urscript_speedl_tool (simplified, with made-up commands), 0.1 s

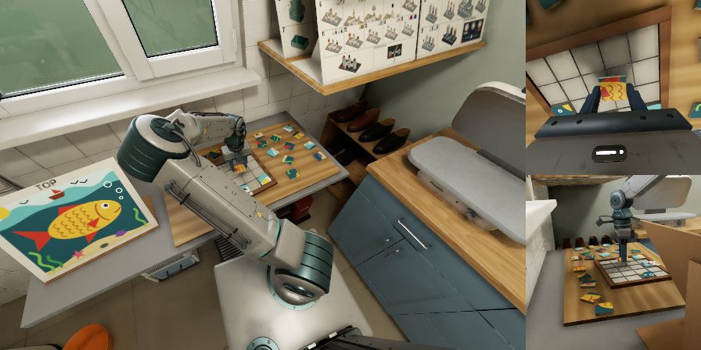R -104 638 540, 0 100 0, 93 -1 37, 47. Camera 1537, 0 79 61, 100 0 0

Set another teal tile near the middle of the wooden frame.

speedl(in_tool([0.011, -0.084, 0.023, -0.03, -0.01, -0.39]), a=5)
rq_move(169)
